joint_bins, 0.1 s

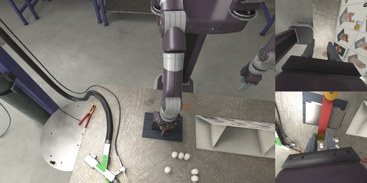R joints -7 71 16 48 0 45 -14, 583 -125 175, -1 0 -100, -37 93 0, 29. L joints 11 26 42 108 2 3 -112, 335 244 215, -1 0 -100, 99 -14 -1, 43. Torso joints 817. Base. Camera 878 -188 953, -51 -10 -85, -14 99 -3

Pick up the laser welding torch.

128 127 129 129 128 126 169 0 128 128 128 128 128 128 128 117 128 128 128 128
